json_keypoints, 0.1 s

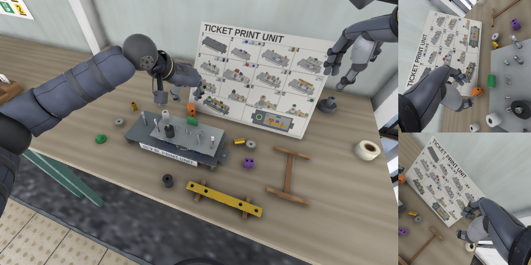R 485 -297 1135, 0 0 -100, 100 -9 0, 36, tips 15 21 125, 23 72 125, 6 73 125, -10 40 66, -21 39 59. L 609 29 979, 32 9 -94, -30 95 -1, 41, tips 15 -19 124, 24 -75 125, 6 -75 125, -10 -40 66, -21 -39 60. Base. Head 0 50. Camera 138 -11 1374, 64 1 -77, 0 -100 -1
{"right": {"points": [485.4, -297.6, 1255.4, 457.2, -294.8, 1135.4, 513.3, -299.6, 1135.3], "thumb": [15.0, 21.2, 124.5], "index": [23.3, 72.2, 125.1], "middle": [6.1, 72.8, 125.2], "ring": [-9.7, 40.5, 65.9], "little": [-21.1, 39.5, 59.3]}, "left": {"points": [570.6, 18.0, 1092.1, 599.4, 57.9, 978.6, 617.7, 0.1, 979.1], "thumb": [15.1, -19.1, 124.1], "index": [23.6, -74.7, 125.2], "middle": [6.0, -74.6, 125.3], "ring": [-9.8, -40.3, 66.2], "little": [-20.8, -39.3, 59.5]}, "base": [0.0, 0.0, 0.000], "head": [0.000, 0.873]}

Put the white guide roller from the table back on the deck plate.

{"right": {"points": [485.6, -297.9, 1255.1, 457.1, -294.9, 1135.2, 513.5, -299.7, 1135.0], "thumb": [14.8, 20.5, 124.4], "middle": [6.0, 72.8, 125.1], "ring": [-9.8, 40.2, 66.0], "little": [-20.8, 39.5, 59.5]}, "left": {"points": [621.1, 55.5, 1091.4, 630.8, 92.6, 973.7, 654.8, 36.4, 973.8], "thumb": [14.8, -19.4, 124.5], "index": [23.6, -75.5, 125.5], "middle": [6.0, -74.9, 125.3], "ring": [-9.9, -40.5, 66.6], "little": [-20.5, -39.2, 59.0]}, "base": [-0.2, 0.2, 0.000]}
